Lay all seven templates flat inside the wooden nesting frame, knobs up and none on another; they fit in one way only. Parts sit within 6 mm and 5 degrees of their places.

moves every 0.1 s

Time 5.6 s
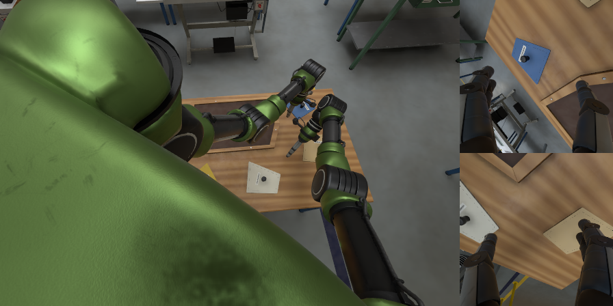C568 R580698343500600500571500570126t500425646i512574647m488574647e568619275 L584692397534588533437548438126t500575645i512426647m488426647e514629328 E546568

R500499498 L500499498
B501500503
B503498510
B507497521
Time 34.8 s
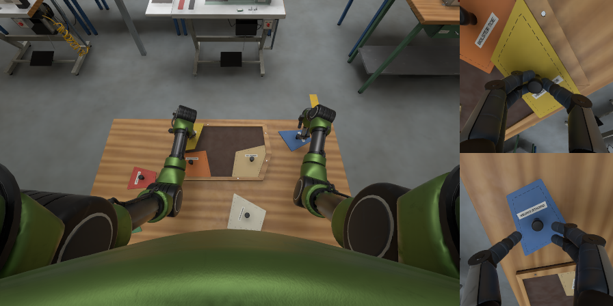C566 R592713377500600495499495400047t500467645i512532646m488531646e565648280 L445716373504600495436507576008t500515644i512490646m488489646e447650276 E500566

L501508499
L501503499
hold
hold
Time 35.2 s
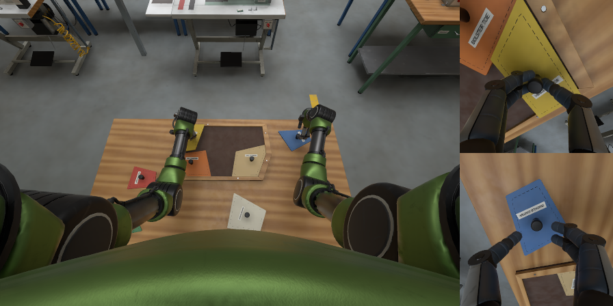C566 R592713378500600495499495400047t500467645i512532646m488531646e565648281 L445718373505600496436506576008t500515644i512490646m488489646e447650277 E500566

hold
hold
L499502498
L499506497
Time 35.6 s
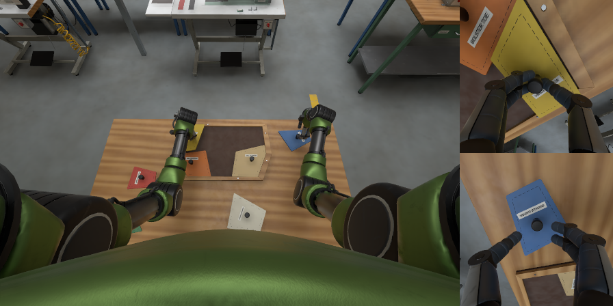C566 R592713378500600495499495400047t500467645i512532646m488531646e565648281 L445719373505600496436506576008t500515644i512490646m488489646e447650276 E500566

L499510497
L499511498
L499508499
L498505499
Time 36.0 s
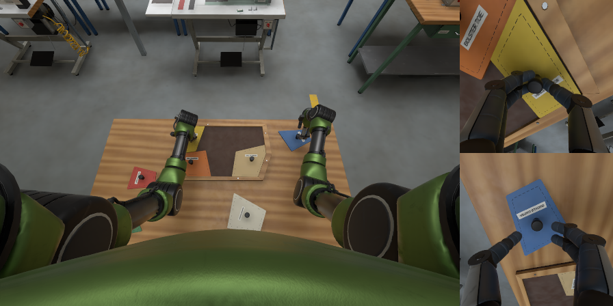C566 R592713378500600495499495400047t500467645i512532646m488531646e565648281 L445722373505600496436506576008t500515644i512490646m488489646e447650277 E500566

L498502500
L498501499
L498501499
L499502499
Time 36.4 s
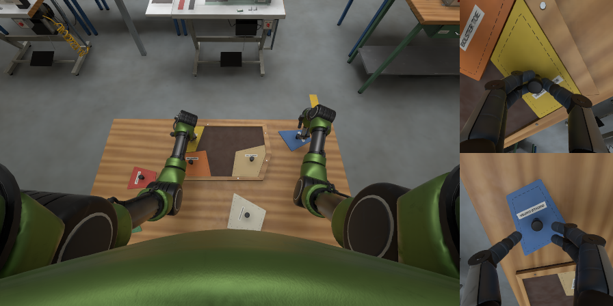C566 R592713378500600495499495400047t500467645i512532646m488531646e565648281 L444723373505600496436506576008t500515644i512490646m488489646e446650277 E500566

hold
hold
hold
R500507499t500504500i500495500m500496500 Lt500497499i500503499m500503499
R501516498 L500499499t500501500i500501500m500500501
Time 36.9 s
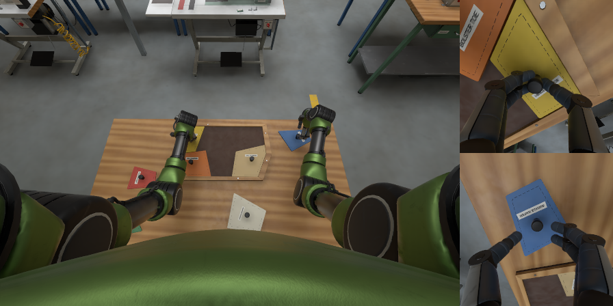C566 R593714378500600495499495400044t500469645i512530647m488530646e565648281 L444723373505600496436506576008t500515644i512489646m488489646e446650277 E500566

R501524498i500495500m500496500 Lt500502500i500498500m500498500
R500526498t500504500i500495500m500496500 Lt500503500i500497500m500497500
R500522499t500504500i500495500m500496500 Lt500503500i500496500m500496499
R500516498i500495500m500496500 L499498499t500508500i500489500m500489500
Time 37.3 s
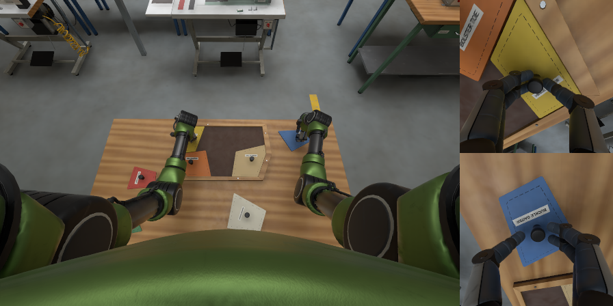C566 R593722377500600495499495400034t500474645i512524646m488525646e566647282 L444723373505600496436506576015t500518644i512486646m488486646e446650277 E500566

R500509499t500504500i500495500m500496500 L499496498t500516501i500481500m500482500
Rt500504500i500495500m500496500 L499492498t500513501
R499500499i500495500m500496500 L500482499500501500500
Rt500504500i500495500m500496500 L499471498500500500500t500503500i500495500
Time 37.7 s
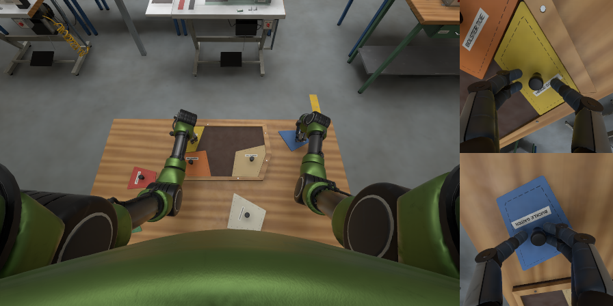C566 R593724377500600495499495400025t500478645i512519646m488521646e566647282 L444720373505600496436506577046t500532645i512469646m488469646e446650276 E500566

Ri500495500m500496500 L485466486501496501500
Rt500504500i500495500m500496500 L469468471502491502500t500501500
Ri500495500m500496500 L454477456502485503500
Rt500504500i500495500m500496500 L446485449501482503500
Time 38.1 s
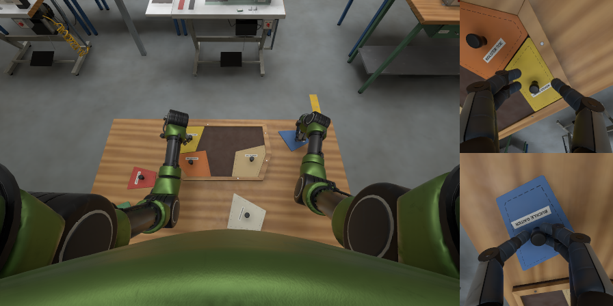C566 R593724377500600495499495400016t500482645i512514647m488517646e566647282 L434710363503600498428503569047t500533645i512468646m488468646e445652267 E500566

Rt500503501i500495500m500496501 L442492445500480502500
R500498499t500503501i500495500m500496501 L442496445500479502500
R500494500t500498500i500500499m500495500 L442498444500478501500
R500489500m500494500 L443500444500478501500
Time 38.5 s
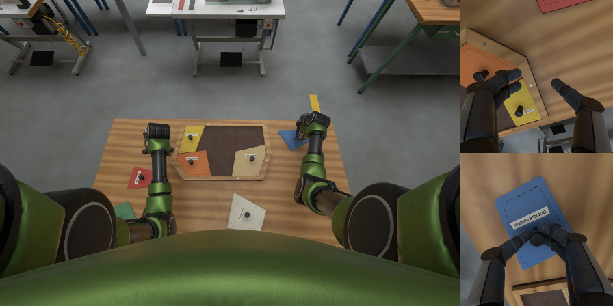C566 R593723377500600495499495400012t500482646i512511647m488512647e566647282 L415708345502600500413502549047t500533645i512468646m488468646e444654253 E500566

R500480499t500501499i500498499m500499499 L443501443499478500500
R500473499t500507498i500495499m500498499 L444502442499477500500
R500470499t500511497i500493499m500496498 L446503444499477499500
R500472499t500512496i500492497m500493497 L450504448499479498500
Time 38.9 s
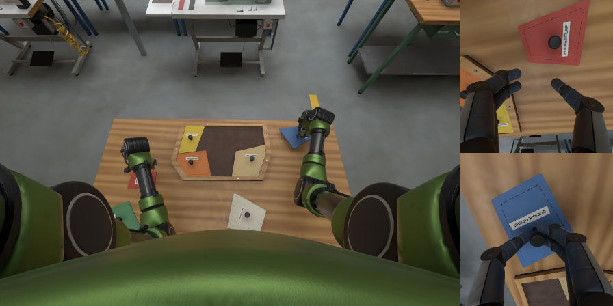C566 R593715378500600495499495400008t500485645i512510647m488512647e566648281 L396709327504600500403503525047t500533645i512468646m488468646e446654244 E500566

R499480499i500492497m500492497 L459506457499483498500
Rt500508497 L469508467499487499500
Ri500492497 L483509481499492500500
L493508492
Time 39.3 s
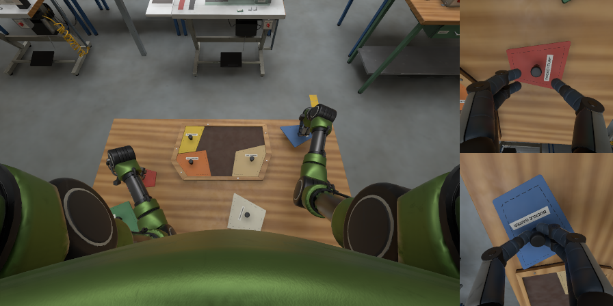C566 R593711378500600495499495400007t500486645i512509646m488512647e565648281 L387712316506600500401506511047t500533645i512468646m488468646e448654242 E500566

L499505498
L500503500
hold
R500499499
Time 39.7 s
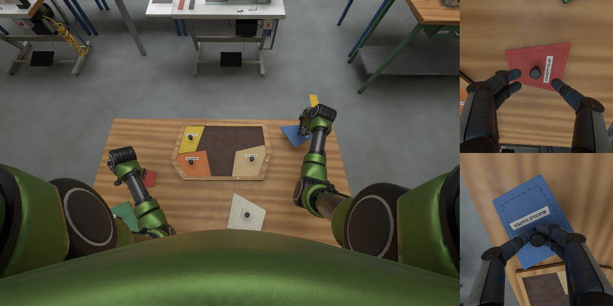C566 R593711378500600495499495400007t500486645i512509646m488512647e565648281 L387713316505600499401505510047t500533645i512468646m488468646e448654242 E500566

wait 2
R493499500500498500500
R483498501500495500500
R464497502501489500500
R447496502502484500500
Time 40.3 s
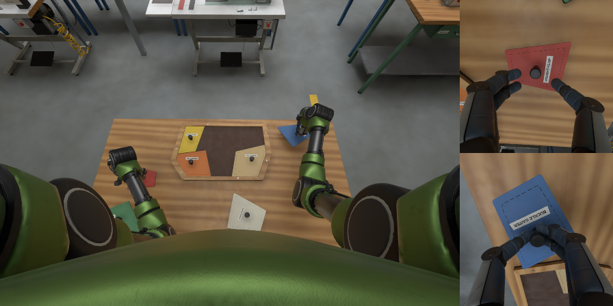C566 R588711378500600495504495400007t500486645i512509646m488512647e564648280 L387713316505600499401505510047t500533645i512468646m488468646e448654242 E500566

R433496502503480501500
R426496502503477501500
R422496503502476501500
R421497502501475501500
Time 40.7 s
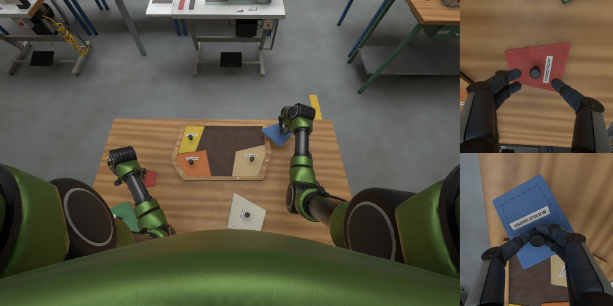C566 R564710379501600498529498404007t500486645i512509646m488512647e558650278 L387713317505600499401505510047t500533645i512468646m488468646e448654242 E500566

R421497502501475501500
R421497501501475502500
R421496500501476502500 L500499499
R420496500500476501500
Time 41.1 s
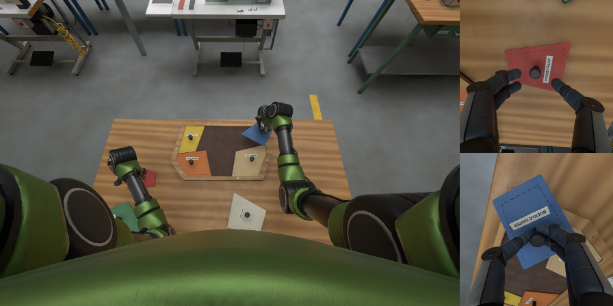C566 R541710380501600499552499415007t500486645i512509646m488512647e553649279 L387713317505600499401505510047t500533645i512468646m488468646e448654242 E500566

R420496499500476501500
R421497499500476501500
R421498497499477501500
R421498496499477501500t500507498i500492496
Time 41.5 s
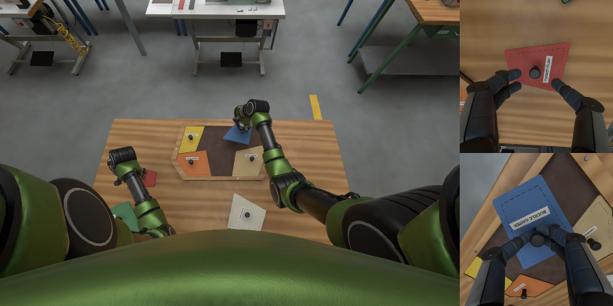C566 R510709380501600499576499435007t500486645i512509646m488512647e545646285 L387713316505600499401505510047t500533645i512468646m488468646e448654242 E500566

R421498495498478500500
R422500494497478500500
R425503494495480499500
R432508493494483498500
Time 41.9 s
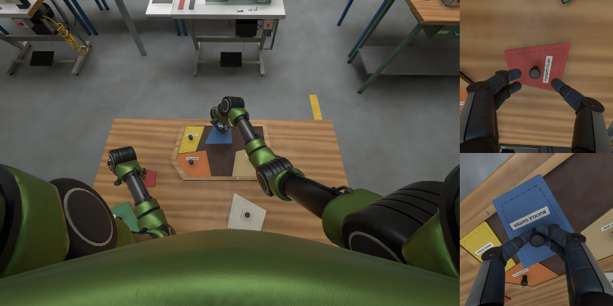C566 R484709378502600496590496457007t500485645i512508646m488511647e534640295 L387713316505600499401505510047t500533645i512468646m488468646e448654242 E500566

R453517495495488498500
R475524496
R493523497
R500515497
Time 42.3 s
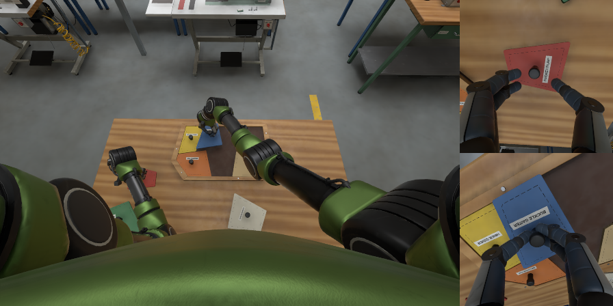C566 R472717376505599491594492467007t500485645i512508645m488511647e525630304 L387713316505600499401505510047t500533645i512468646m488468646e449654242 E500566

R502507498
hold
hold
hold
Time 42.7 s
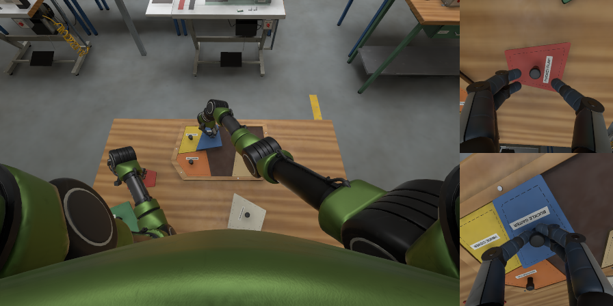C566 R471719376505600492594493467007t500485645i512508645m488511647e524629305 L387713316505600499401505510047t500533645i512468646m488468646e448654242 E500566

hold
hold
hold
R502499499
R502498499
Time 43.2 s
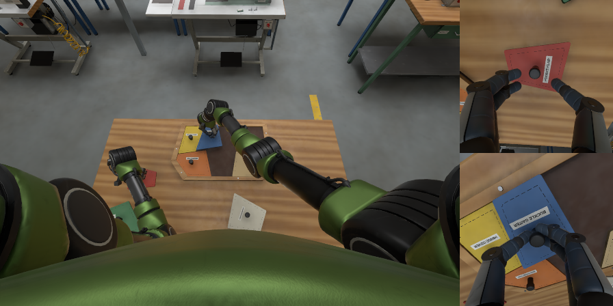C566 R472719376505600492594493467007t500485645i512507645m488511647e524629305 L387713316505600499401505510047t500533645i512468646m488468646e448654242 E500566

hold
hold
hold
R502500498500500501500
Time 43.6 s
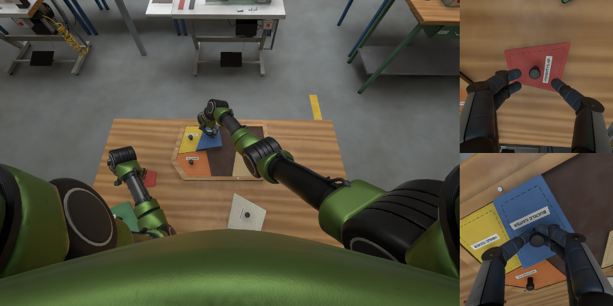C566 R472719376505600492594493467007t500485645i512507645m488511647e524629304 L387713316505600499401505510047t500533645i512468646m488468646e449654242 E500566

R502501498500500502500
R502503498500500503500
R502504498
R502507498
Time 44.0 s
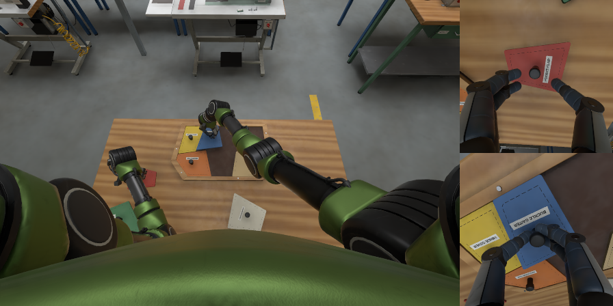C566 R472720376502600492594495467007t500485645i512507645m488511647e525630304 L387713316505600499401505510047t500533645i512468646m488468646e448654242 E500566

R501508498
R500506499
R500504499
R499502499i500495498m500492496
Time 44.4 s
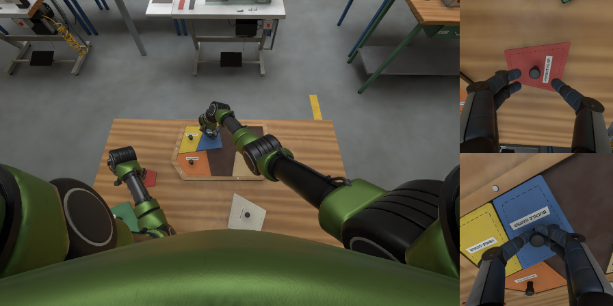C566 R472722376502600492594495467007t500485645i512507645m488511647e524628306 L387713316505600499401505510047t500533645i512468646m488468646e449654242 E500566

hold
R499500499
R500501499
hold
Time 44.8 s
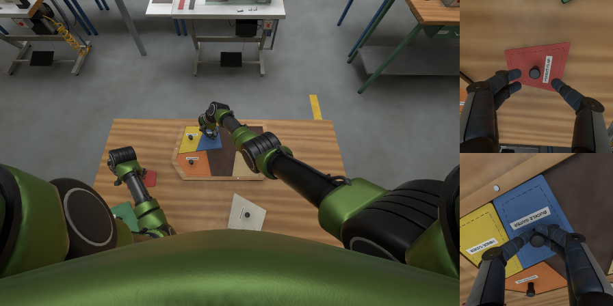C566 R471723376502600492594495467007t500486645i512507645m488511646e523626308 L387713316505600499401505510047t500533645i512468646m488468646e448654242 E500566

hold
hold
hold
Rt500503499i500497499m500495498 L502507500t500495500i500504500m500504500
Rt500499500i500499500m500499500 L503516500
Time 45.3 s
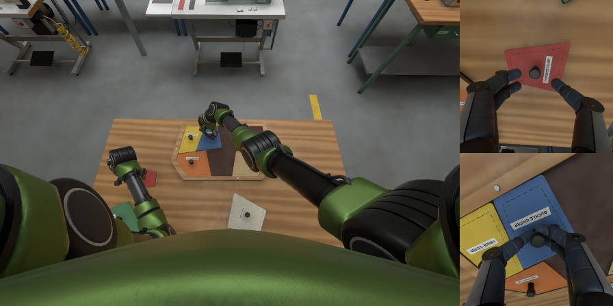C566 R471723377502600492594495467007t500486645i512507645m488512646e523626308 L387713317505600499401505510046t500532645i512468646m488469646e448654242 E500566

R502499498t500498500i500501500m500501500 L503524500501500500500i500504500m500504500
Rt500497500i500503500m500503500 L502526500t500495500i500504500m500504500
Rt500496500i500504500m500504500 L501522499t500495500i500504500m500504500
R501499498t500491500i500513500m500508499 L501516499i500504500m500504500
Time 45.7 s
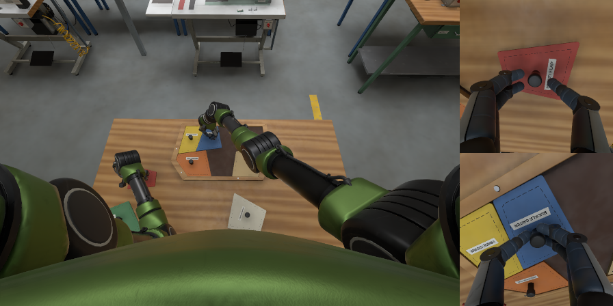C566 R471723376502600492594495467011t500484645i512509645m488514647e523626307 L388721317505600500401505511037t500527645i512473646m488473646e448654242 E500566

R501497498t500481501i500522501m500517500 Lt500495500i500504500m500504500
R501494499t500477500i500521501 L501504499t500496500i500504500m500504500
R501484499t500479500i500514501 Lt500496500i500504500m500504500
R502474498t500496500i500506500 Lt500496500i500504500m500504500
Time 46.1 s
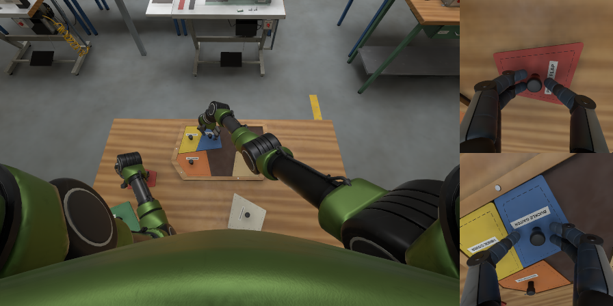C566 R471721376502600492594495467051t500462645i512530646m488530647e524628306 L388724317505600500401505511025t500521645i512478646m488478646e448654242 E500566

R505468491501497501500t500504500 Lt500496500i500504500m500504500
R509470480502494501500t500507500 Lt500496500i500504500m500504500
R516476464503489502500 Lt500496500i500504500m500504500
R522483450504485502500t500502500 Lt500496500i500504500m500504500
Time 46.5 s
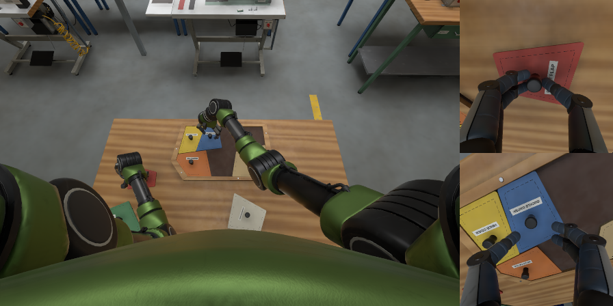C566 R473712371501600494596497472049t500465645i512532646m488532647e530638295 L388724317505600500401505511016t500516645i512482646m488483646e448654242 E500566

R528490437504481502500 Lt500496500i500504500m500504500
R531494430503479502500 L501498499t500501500i500504500m500504500
R533497425502478501500 L501494499t500499500i500501500m500499500
R533498424501477501500 L501488499t500495498i500502499m500502499
